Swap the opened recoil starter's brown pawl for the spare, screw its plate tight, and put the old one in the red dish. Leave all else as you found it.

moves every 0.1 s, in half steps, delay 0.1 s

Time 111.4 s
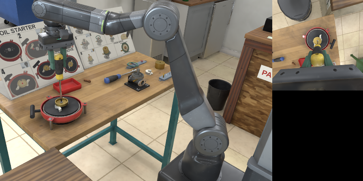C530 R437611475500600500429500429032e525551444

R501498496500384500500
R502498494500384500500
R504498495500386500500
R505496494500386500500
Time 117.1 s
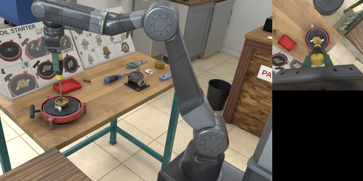C530 R437611474500600500518500402032e525551444

R507498495502386501500
R508496496500384500500
R507498498500384500500
R507498501500384500500
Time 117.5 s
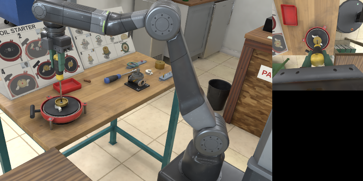C530 R438611473500600500586500449032e526550443

R508498499500384500500
R508496499500384500500
R509496502500384500500
R507498503500384500500
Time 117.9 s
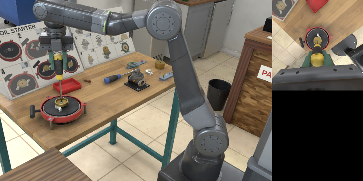C530 R439611473500600500595500532032e527550443

R506500505499392502500
R506504502499432502500
R504510501500484500500
R502510497500544500500
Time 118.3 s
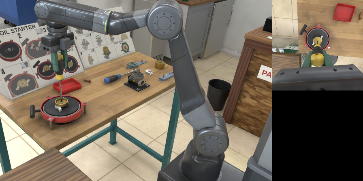C530 R440611474500600500550500586032e527549443

R501506496498590499500
R498506496498612499500
R498506496498618499500
R497506498498618499500
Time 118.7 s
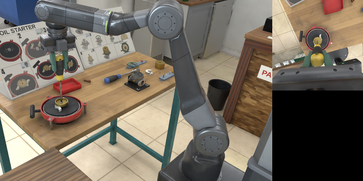C530 R439612473499600500587501549032e527549443

R497506498498618499500
R497506500497618500500
R497508500497618500500
R498508503497618500500
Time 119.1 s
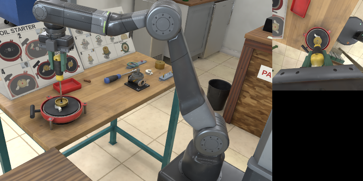C530 R438612473499600501594501466032e526550443

R498508503498618499500
R498508503498618499500
R499508504498618499500
R502508504499618502500
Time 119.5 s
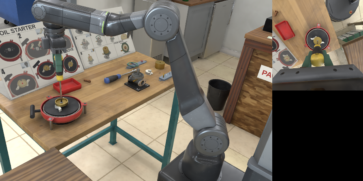C530 R437612474500600500536500407032e525551443

R503508505499618502500
R503508505499618502500
R503508505498618499500
R505508504498618499500
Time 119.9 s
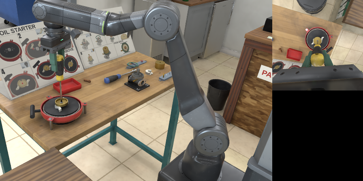C530 R437612475499600500453500412032e525551444

R506508502500618500500
R506508502500618500500
R507508501500618500500
R507508501498618499500
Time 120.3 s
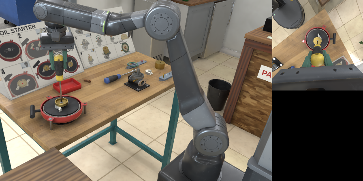C530 R438612475500600500401500488032e526550444

R507508501500610500500
R506508499500570500500
hold
hold
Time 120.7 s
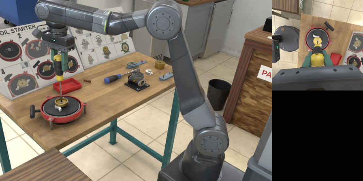C530 R439612475499600500412499547032e527550444

hold
R502500501
R502494501498496499500
R502492501500460500500
